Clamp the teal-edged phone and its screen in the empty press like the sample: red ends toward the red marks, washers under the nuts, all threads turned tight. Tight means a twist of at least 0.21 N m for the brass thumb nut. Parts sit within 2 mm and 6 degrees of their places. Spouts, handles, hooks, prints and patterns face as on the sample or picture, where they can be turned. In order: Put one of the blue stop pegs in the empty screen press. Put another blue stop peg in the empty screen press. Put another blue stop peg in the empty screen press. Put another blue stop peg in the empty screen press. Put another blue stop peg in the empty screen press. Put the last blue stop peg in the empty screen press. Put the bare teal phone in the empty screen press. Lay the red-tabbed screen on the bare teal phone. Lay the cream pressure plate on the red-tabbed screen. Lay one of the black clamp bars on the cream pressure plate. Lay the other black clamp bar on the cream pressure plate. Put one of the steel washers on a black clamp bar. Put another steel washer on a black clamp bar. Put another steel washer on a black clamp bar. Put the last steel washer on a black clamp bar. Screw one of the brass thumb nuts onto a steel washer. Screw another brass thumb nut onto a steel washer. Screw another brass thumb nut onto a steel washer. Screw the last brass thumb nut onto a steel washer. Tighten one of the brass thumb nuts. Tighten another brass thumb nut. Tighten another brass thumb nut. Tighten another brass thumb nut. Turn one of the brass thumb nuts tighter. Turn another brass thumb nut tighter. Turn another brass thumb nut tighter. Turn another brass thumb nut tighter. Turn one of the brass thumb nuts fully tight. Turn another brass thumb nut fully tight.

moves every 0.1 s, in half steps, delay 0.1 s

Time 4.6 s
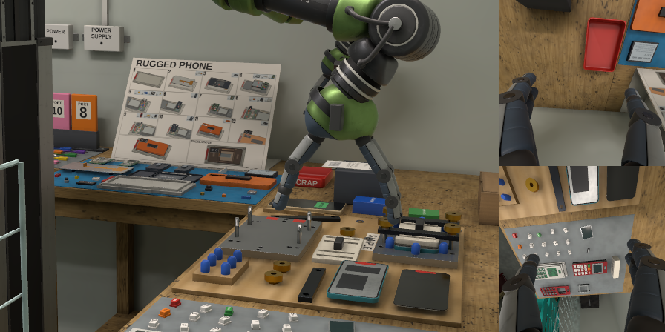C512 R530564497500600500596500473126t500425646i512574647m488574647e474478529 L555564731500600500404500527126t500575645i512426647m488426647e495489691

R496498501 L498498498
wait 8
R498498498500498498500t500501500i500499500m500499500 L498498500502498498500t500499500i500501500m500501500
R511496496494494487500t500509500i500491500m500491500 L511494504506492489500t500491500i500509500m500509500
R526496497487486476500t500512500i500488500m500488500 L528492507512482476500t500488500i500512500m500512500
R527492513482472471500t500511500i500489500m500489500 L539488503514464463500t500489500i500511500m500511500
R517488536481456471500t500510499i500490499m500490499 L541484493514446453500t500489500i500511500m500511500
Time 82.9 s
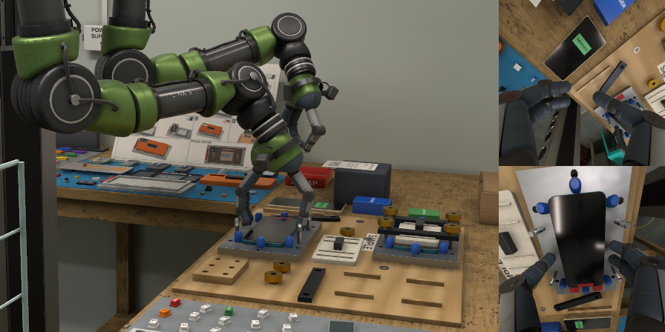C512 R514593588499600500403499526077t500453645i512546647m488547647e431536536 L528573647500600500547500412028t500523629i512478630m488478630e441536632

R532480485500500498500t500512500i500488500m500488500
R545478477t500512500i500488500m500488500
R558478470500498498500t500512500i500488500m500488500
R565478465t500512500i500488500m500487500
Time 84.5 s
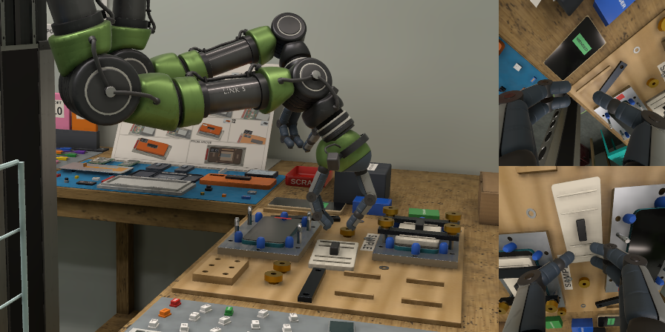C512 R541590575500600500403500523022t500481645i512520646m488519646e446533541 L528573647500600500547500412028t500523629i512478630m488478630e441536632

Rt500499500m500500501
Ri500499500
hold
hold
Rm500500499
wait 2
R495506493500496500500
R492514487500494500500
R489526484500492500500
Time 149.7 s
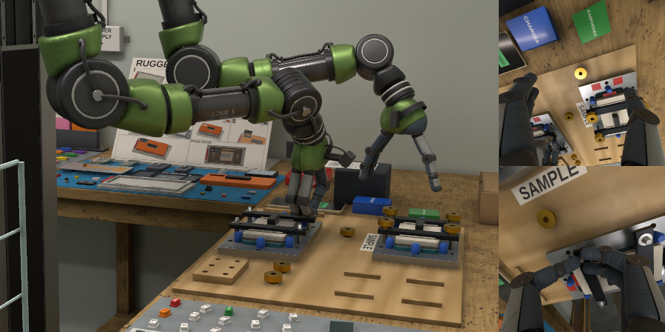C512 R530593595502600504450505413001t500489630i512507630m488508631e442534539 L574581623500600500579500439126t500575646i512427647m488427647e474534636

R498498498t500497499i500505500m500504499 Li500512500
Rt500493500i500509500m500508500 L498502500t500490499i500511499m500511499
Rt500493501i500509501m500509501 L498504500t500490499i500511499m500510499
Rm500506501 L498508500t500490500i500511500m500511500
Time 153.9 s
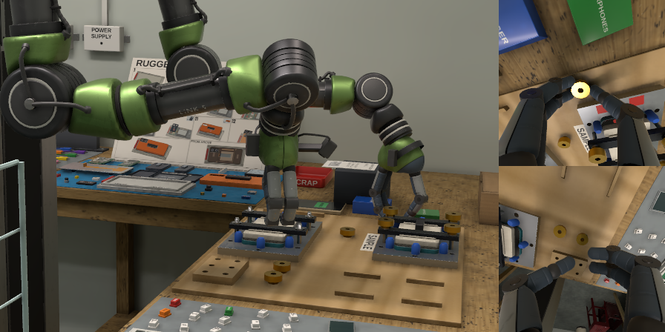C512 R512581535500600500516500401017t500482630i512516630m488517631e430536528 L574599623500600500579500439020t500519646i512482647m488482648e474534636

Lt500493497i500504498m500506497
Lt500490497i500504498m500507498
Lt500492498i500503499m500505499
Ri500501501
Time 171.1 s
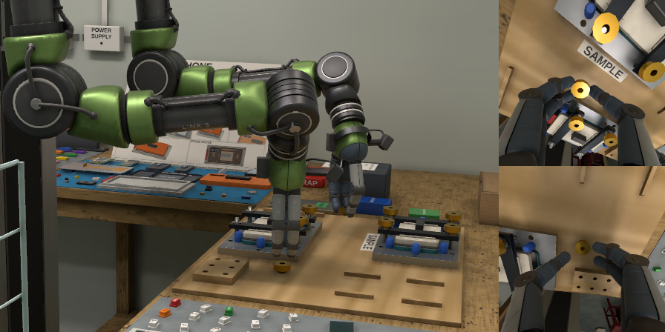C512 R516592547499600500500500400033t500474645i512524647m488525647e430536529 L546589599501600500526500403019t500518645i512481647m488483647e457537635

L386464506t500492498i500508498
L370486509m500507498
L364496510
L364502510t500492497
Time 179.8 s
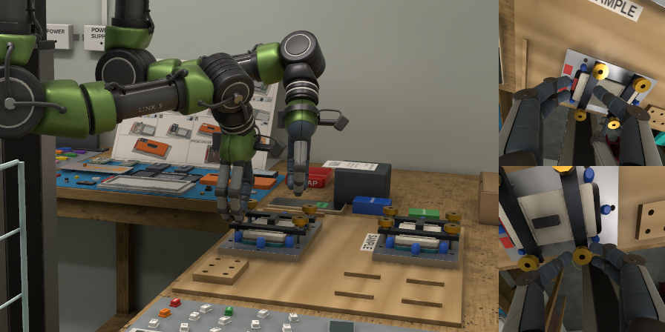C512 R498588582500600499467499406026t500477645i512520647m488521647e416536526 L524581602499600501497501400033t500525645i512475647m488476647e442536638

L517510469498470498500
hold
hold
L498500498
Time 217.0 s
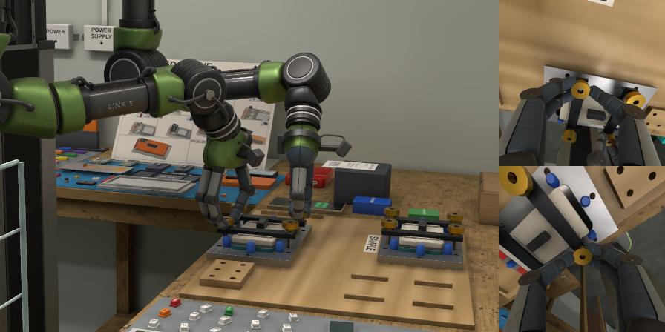C512 R493590575500600500431499427016t500482644i512516646m488515646e406535520 L524590588500600500491500400017t500518644i512484646m488483646e446537638

R496496501502416500500t500514494i500487495m500488496 L502496500500416500500t500485494i500513495m500514495
R496496501502412500500m500489496 L500498500500414498500t500487495i500512496m500512496
R496496501502418500500t500511496i500490496m500491497 L500496500498418498500t500490497i500509497m500509497
R498498502502444500500t500504499i500496499m500497499 L500496500497446496500t500496499i500503499m500504499
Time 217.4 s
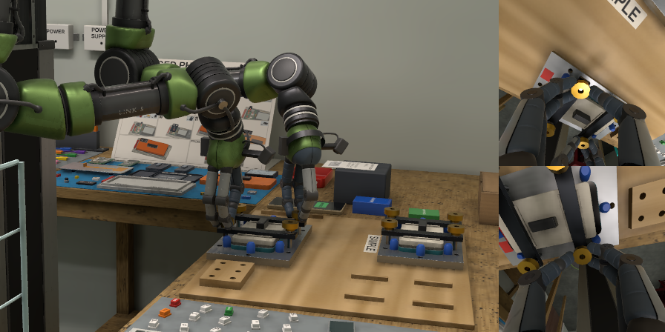C512 R493590574500600499470499404017t500482644i512516646m488514646e409535523 L525590588499600501535501406017t500518644i512484646m488483646e441536641

R498498502500480500500t500499500i500501500m500501500 L500498500500482498500t500501500i500499500m500499500
R498498502500534500500t500498500i500502500m500502500 L498498500500536498500t500502500i500498500m500499500
R500498500498580500500t500497500i500502500m500502500 L498498500500578500500m500499500
R500498498500610500500 L496498501500608500500m500500499
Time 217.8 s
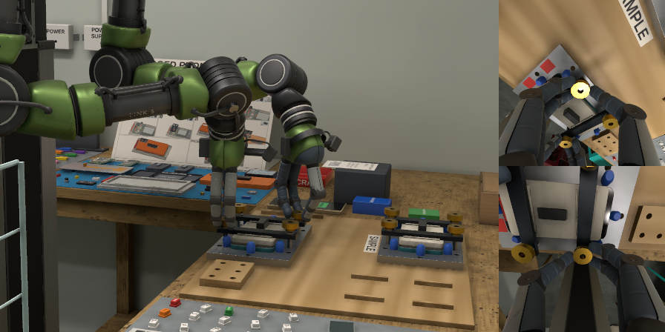C512 R493590575500600500488500401021t500480645i512518647m488517646e411536524 L525590588500600500550500414021t500520644i512482646m488481647e439536642

R500498500500616500500t500498501i500499500 L498498498500614500500t500502501i500504500
R500498502502586498500t500508498i500492498m500493498 L498498498498584500500t500497500i500504499m500504499
Rt500518494i500485495m500486495 L498498498498546500500t500488496i500510497m500511497
Rt500520492i500484494m500484494 Lt500479491i500516493m500517494
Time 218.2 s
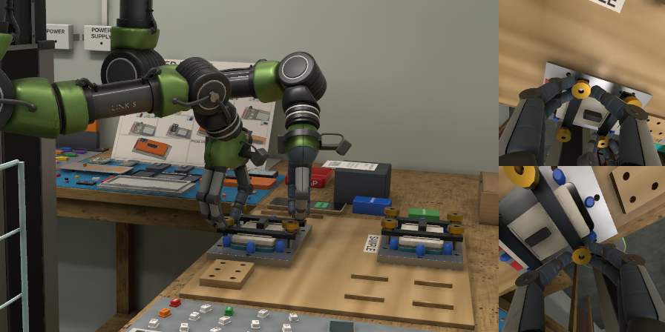C512 R493590574499600499434499425022t500478645i512518647m488517646e406535520 L525590588500600500494500400022t500521645i512482647m488482646e446537638

Rt500515494i500488495m500487495 Lt500480491i500517493m500518493
Ri500487495 Lt500485494i500514495m500514495
R498498500500496500500t500514495 L498498498500496500500t500488496i500512496m500513496
R498498500500472500500 L500498500500472500500
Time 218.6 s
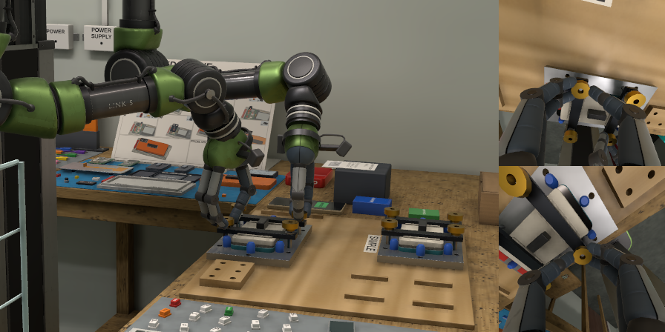C512 R493590575499600500428499430017t500482644i512516646m488515646e406535519 L525590588500600500486500401016t500517644i512484646m488484646e447537638

R496498501500444500500 L500498500500446500500t500486495i500513495m500514495
R496498501502424500500 L500498500500424500500t500484493i500514494m500516494
R496498501502416500500 L500498500500416498500t500485494i500513495m500515495
R496498503502412500500 L500498500500414498500t500487495i500511496m500513495
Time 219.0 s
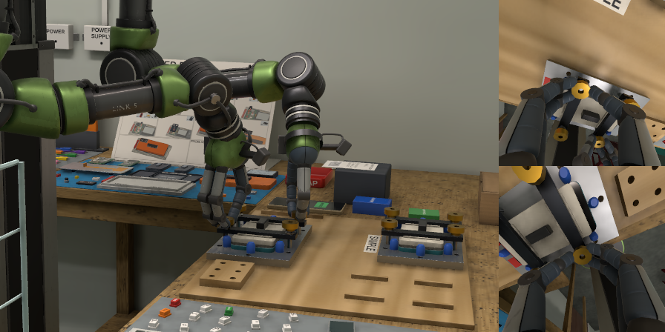C512 R493590574499600499448499415017t500481644i512516646m488515646e407535521 L525590588500600501511501401016t500518644i512485646m488484646e444536639

R496498503502416500500 L500498500498420498500
R498498502502440500500 L500498498498442498500
Rt500517493i500486495m500486495
R498498502500488500500t500519492i500484494m500484494 Lt500485494i500513495m500515494
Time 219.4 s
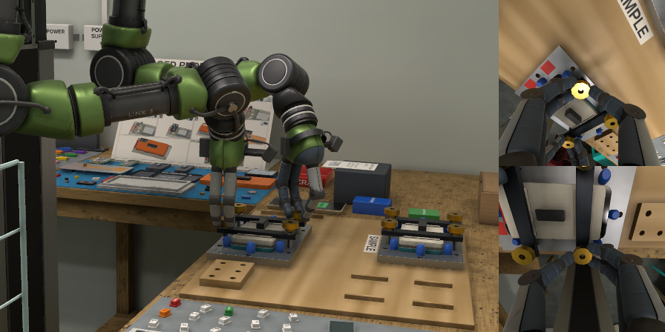C512 R493590575500600500492500400017t500482644i512516646m488515646e411536525 L525590588500600500554500416016t500518644i512484646m488484646e439536642

Rt500521491i500482493m500482493 Lt500483493i500515494m500517493
Ri500481492 Lt500481491i500517493m500519492
R498498500t500520491
hold
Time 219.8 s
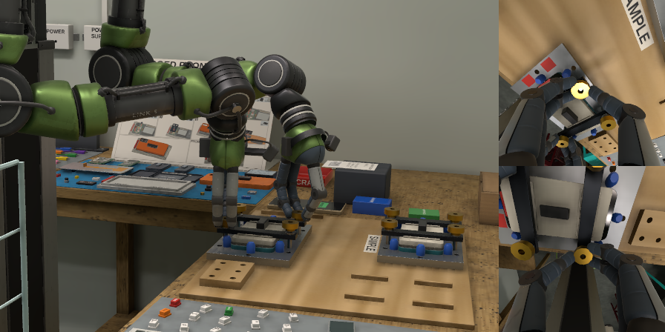C512 R493590575500600500497500400016t500483644i512516646m488515646e412536525 L525590588500600500558500419016t500517644i512484646m488484646e439536643

Lt500482492
hold
hold
R498498500500506500500t500510496i500490497m500490497 L498498500500504500500t500491497i500509497m500510497
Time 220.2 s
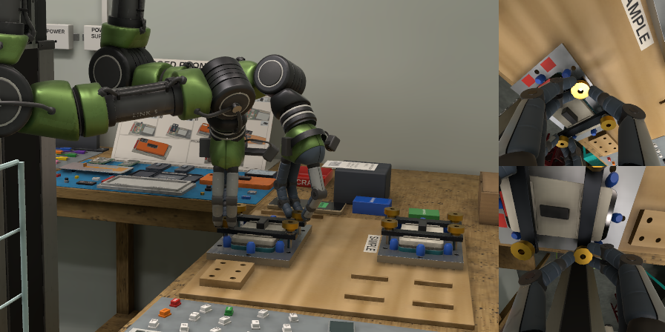C512 R493590575500600500497500400016t500483644i512516646m488515646e412536525 L525590588500600500558500419016t500517643i512484646m488484646e439536643

R498498500500516500500t500501500i500499500m500499500 L498498500500514500500t500500499i500501500m500501500
R498498500500548500500t500498500i500501500m500501500 L498498500500548500500t500501500i500499500m500499500
R498498500500584500500t500497500i500503500m500502500 L498500498500584500500t500502500i500497500m500498500
R498500500500612500500m500502500 L498500498500610500500
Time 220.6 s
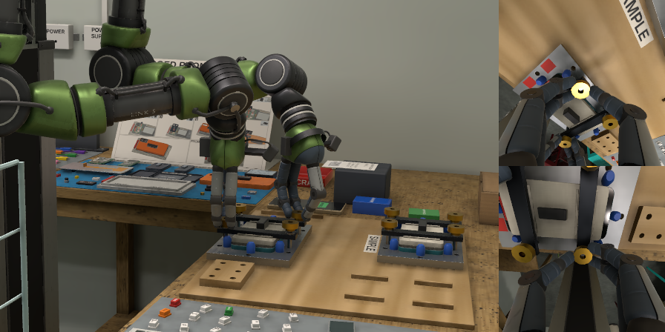C512 R493589575499600500488500401019t500481645i512517647m488517647e411536524 L525589588500600500551500414019t500519644i512483646m488483646e439536642

R500498500500616498500t500502500i500497499m500497499 L498498498498614500500t500500501i500503500m500502500
R500498502501586496500t500512496i500488496m500490496 L498498498498584500500t500490497i500511497m500511497
R502496502501546496500t500521492i500482494m500483494 L498498498498546500500t500482493i500517494m500517494
Rt500523490i500481493m500483493 Lt500480491i500518493m500517493
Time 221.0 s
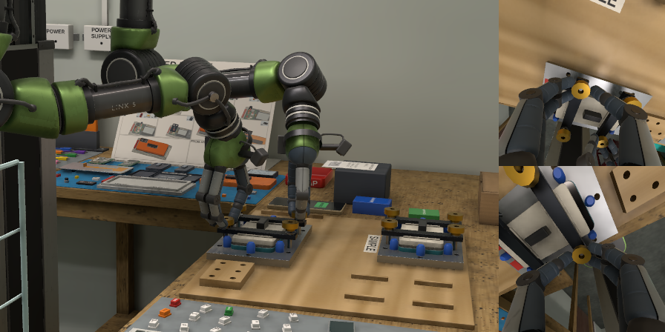C512 R493590575499600500434499425020t500480645i512517646m488516646e406535520 L525590588500600500494500400020t500520644i512482647m488483646e446537638

R500498500500500498500i500481492 L498498498500500500500t500480491i500519492m500517493
R500498500500472498500 L500498500500474500500
R500498500500444500500 L500498500500446500500t500483493i500517493m500515494
R500496500500424500500 L500498500498426500500t500488495i500513495m500511496
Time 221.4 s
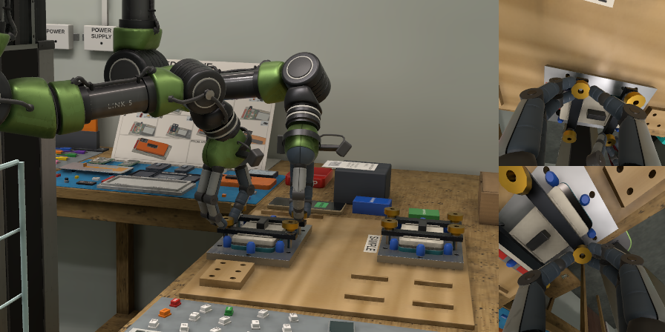C512 R493590575500600500431500427017t500482644i512517646m488514645e406535519 L525590588500600500491500400017t500518644i512483646m488484646e446537638

R498496500500414500500 L500496500498416500500
R500496500502410500500 L500498500500414498500t500487495
R500496500502414500500t500516494i500485495m500489496 L500498500500420498500t500490497i500510497m500508497
R500496502502442500500t500505498i500495498m500496498 L500496498500446498500t500496499i500503499m500503499
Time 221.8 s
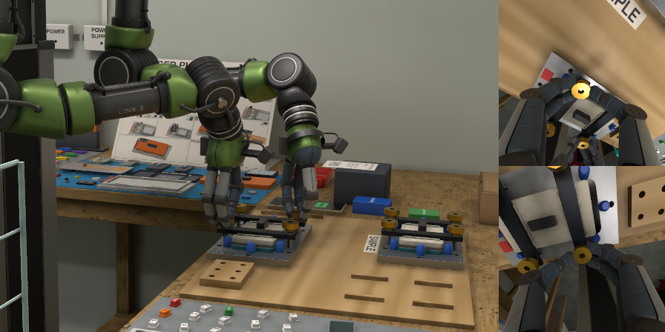C512 R492590575499600499470499405017t500482644i512517646m488514645e409535523 L525590588499600500535501406018t500519644i512483646m488484646e441536641

R500496502502480500500t500499500i500501500m500501500 L500498498498482498500t500501500i500499500m500499500
R500498502502534500500t500498500i500502500m500502500 L498498498500534500500t500502500i500498500m500498500
R500498500500580500500t500498500m500502500 L498498500500578500500
R500498500500610500500i500501500 L496498501500608500500
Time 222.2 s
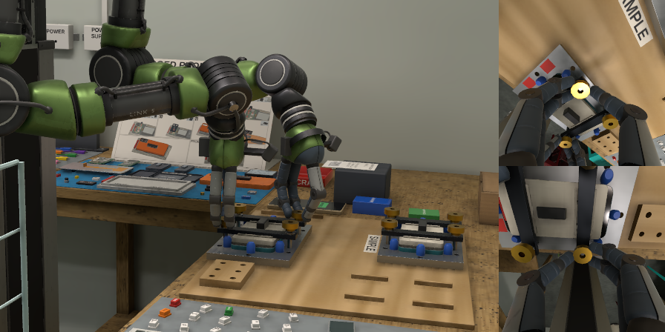C512 R493590575499600500487499401021t500480644i512519647m488517646e411536524 L525590588500600500550500414022t500520644i512481647m488482646e439536642

R500498500500614498500t500498501i500496500m500501501 L498498498498614500500t500499501m500504500
R500498502502582498500t500503500i500496499m500498500 L498498498498584500500
R500498502502544498500t500513496i500490497m500491497 L500498498498546500500t500498501m500499500
R498498502502516498500t500520492i500485494m500484494 Lt500498499i500503499m500503499
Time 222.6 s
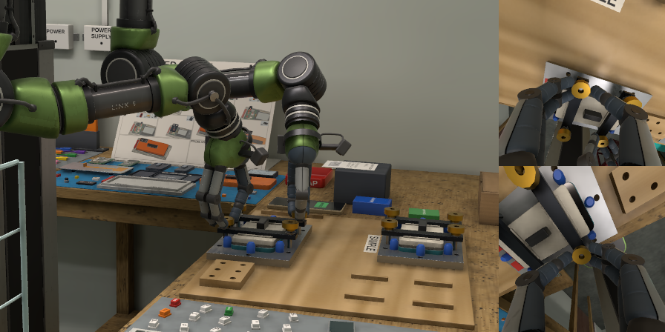C512 R493589574499600499434499425023t500478645i512518647m488518646e406535520 L524589588500600500494500400022t500521645i512481646m488482647e446537638

Rt500517493i500486494m500487495 Lt500489496i500510497m500510496
Rt500514495i500486495m500488496 Lt500485494i500514496m500515495
R498498500500496500500 L498498500500496500500i500512496
R498498500500472500500t500515495i500486495m500488496 L498498500500472500500i500512496m500515495
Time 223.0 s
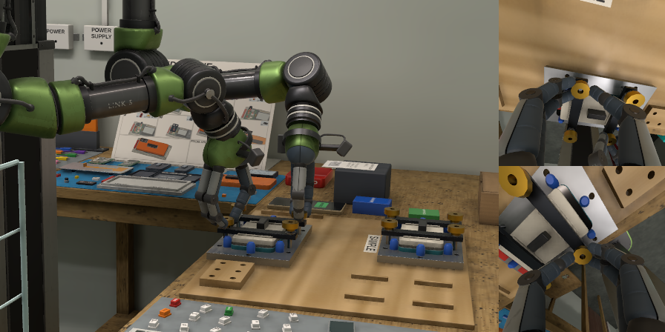C512 R493590574500600500428500430017t500482644i512517646m488515646e406535519 L525590588500600500487500401019t500519644i512483646m488482646e447537638

R496498501500446500500t500514495m500489496 L498498500500446500500t500484493i500513495m500516494
R496498503500424500500i500487495 L498498500500426500500t500486495i500511496m500515495
R496498503500416500500 L498498500500418500500t500485494i500512496
R496498503502412500500 L498498500500414498500i500511496m500516494
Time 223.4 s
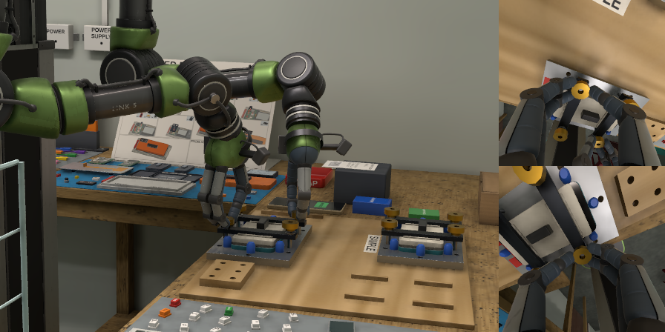C512 R493589574500600499448499415017t500482644i512516646m488515646e407535521 L525590588500600500511500401018t500518644i512484646m488483646e444536639

R496498503502416500500t500515494i500486495m500488496 L498498500500418498500
R496498503502440500500t500514494i500487495m500489496 L498498498498442498500t500483493i500513495m500518493
Rt500516493i500485494m500487495 Lt500481491i500515494m500519492
R496498501500488500500t500518492i500483493m500485494 Lt500480491i500516494m500520492
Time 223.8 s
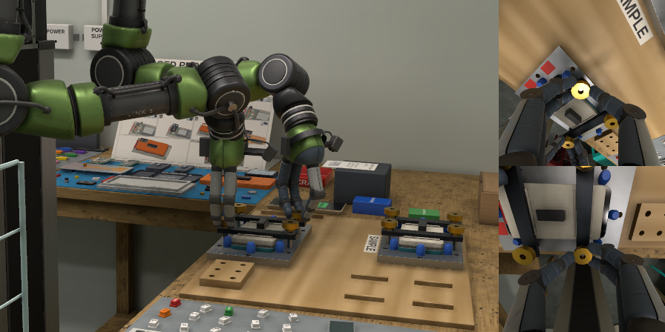C512 R493589575500600500491500400017t500482644i512517646m488515646e411536524 L525590588500600500554500416018t500518644i512484646m488483646e439536643

Rt500520491i500481492m500483493 L498498498500496498500
hold
hold
hold
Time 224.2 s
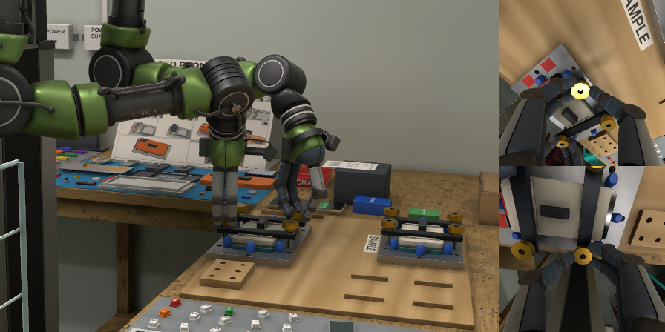C512 R493589575500600500497500400017t500483644i512517646m488515646e412536525 L525590588500600500558500419017t500518644i512484646m488483646e438536643

R501498506 L503496504500502500500
R506498511 L506496511
R511498518 L513496516
R516496524 L516498522t500483493i500513495m500519492
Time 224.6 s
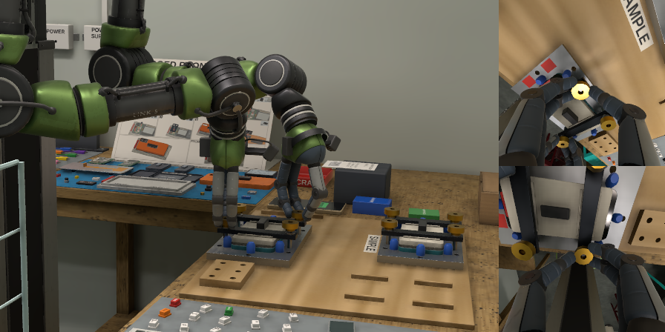C512 R493590575500600500497499400016t500484644i512517646m488516646e413536525 L525589588500600500558500418017t500518644i512485646m488483646e438536643

R521496529t500517492i500480492m500481492 L521498527t500480491i500513494m500521491
R526496532t500516493i500478491m500478491 L523498531i500511495
R528496534t500517492i500480493m500480493 L525498530t500479491i500504499m500523490
R525496528 L520498525i500503500
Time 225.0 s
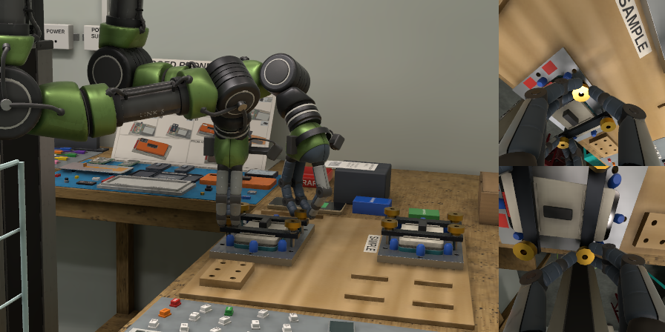C512 R495590578499600499497499400016t500485643i512518646m488518646e416536526 L528589591500600500558500418013t500518644i512492643m488483646e439536641

L513498518
R512496514 L508498513
hold
hold
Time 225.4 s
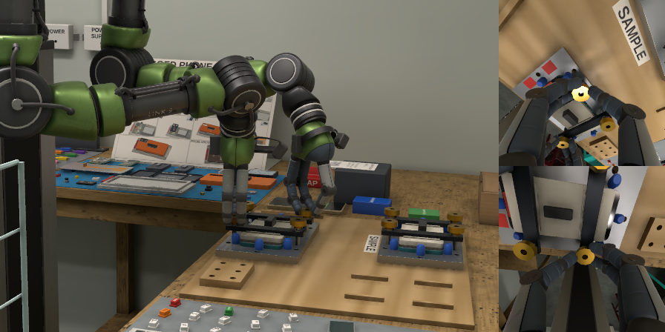C512 R497589580499600499497499400016t500485643i512519647m488518646e418537527 L530589593500600500558500418013t500517644i512492644m488482646e440536641

hold
hold
hold
hold
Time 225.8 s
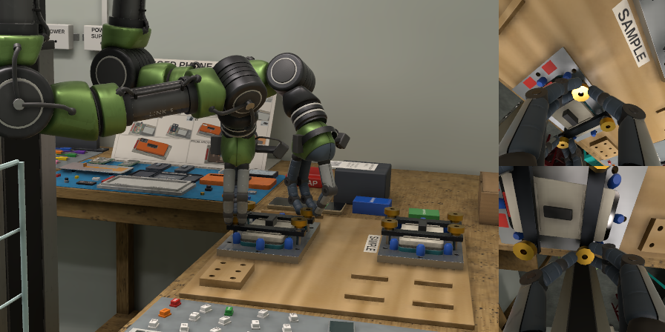C512 R497589581499600499497499400016t500485643i512518647m488518646e419537527 L530589594500600500558500418013t500517644i512492644m488482646e440536641

hold
Lt500482492i500501499m500522490
Lt500486495i500498501m500519492
hold
R502496502t500509496i500490497m500490497 L496498501t500493498i500499501m500510497
R500496500t500501500i500500501m500500501 L496496499t500500499i500501500m500501500
R498494498t500499500i500502500m500502500 L493496495t500501500i500499500m500499500
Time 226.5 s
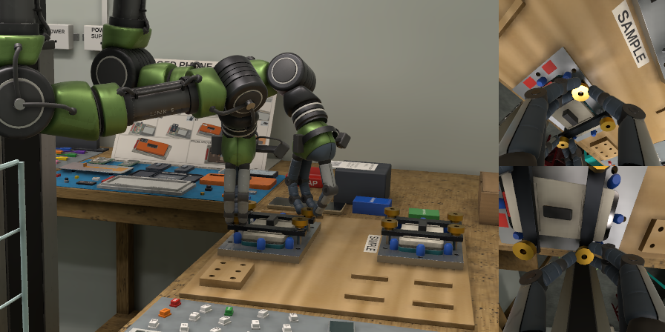C512 R497589581500600500497499400017t500484644i512518647m488518646e419537527 L530589594500600500557500418015t500518644i512490645m488482647e440536641

R497496496t500498500i500503500m500503500 Lt500502500i500498500m500498500
R497496496t500497499i500503499m500504499 L493496493t500503500i500496500m500497500
R495492497t500495500i500504499m500505499 L491492495t500506500i500489500m500495499
R495488497t500493501 L493488497t500507501i500486501
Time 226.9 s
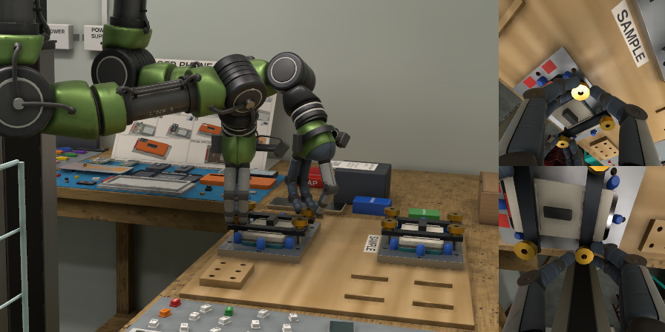C512 R497589581500600500497500400024t500481644i512522647m488522647e418537527 L530589594500600500557500418020t500521644i512487645m488479647e440536641

R496484499 L493482497t500504501i500486501
R501480494500498500500m500501500 L490480502500498500500t500501501m500499500
R508480487500494500500 L481478505i500498501
R521482466500488500500t500499501 L454480514500494500500
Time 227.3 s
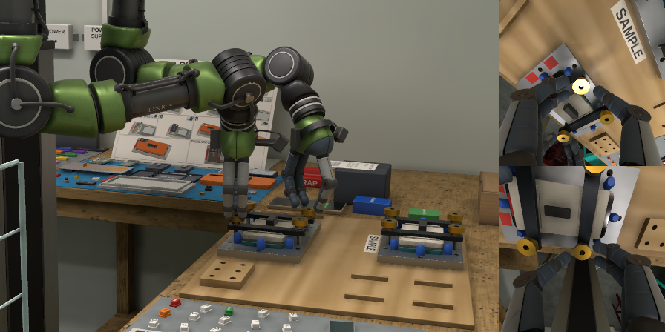C512 R497586580500600500497500400033t500475645i512524646m488525646e418537527 L529586593500600500558500418034t500526645i512473646m488475646e439536641

R535486440500480500500 L420482519500492500500
R554492432500470500500 L393486526500488500500i500502500
R574496443500460500500 L381490527500488500500
R589498473498456500500 L393496526500488500500
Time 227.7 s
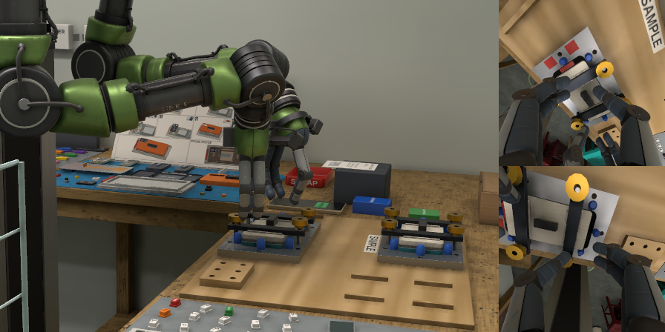C512 R504584571500600500510500401034t500474646i512524646m488525646e422537529 L516583597500600500562500421033t500525645i512475646m488475646e429534646

R599498508498458500500 L420504519500492500500
R590498528498464500500 L451508512500494500500
R570498531500474500500
R542498522500484500500 L490504502
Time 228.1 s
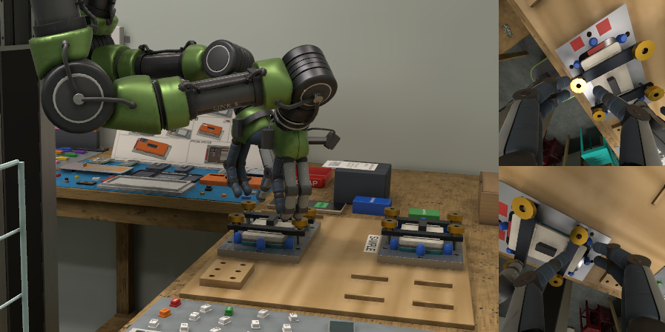C512 R520584571500600500533500406034t500474646i512524646m488525646e440535533 L503584600501600500566499425032t500525645i512476646m488475646e417528656

R518498511
hold
hold
hold
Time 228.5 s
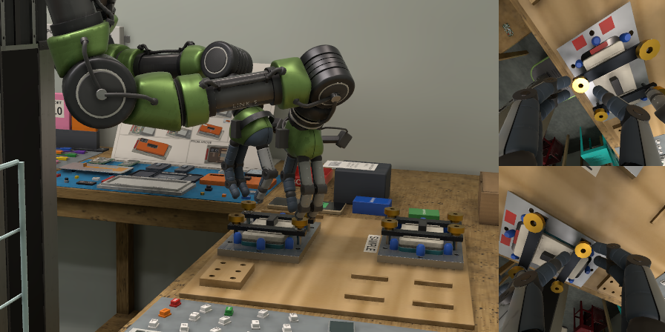C512 R523584574499600500538500407034t500474646i512524646m488525646e447533536 L503584600500600500566500425032t500525645i512476646m488475646e416527657

hold
hold
hold
hold
